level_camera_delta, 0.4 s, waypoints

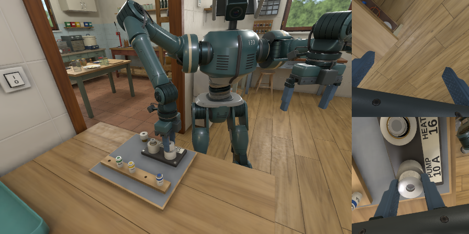R -39 395 496, 0 100 0, 45 0 89, 35. L 380 219 446, 0 100 0, 100 0 5, 110. Base. Camera 478, -2 48 88, 100 4 0

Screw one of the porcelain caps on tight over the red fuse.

R500500500499468500510 L500500500 B500500500
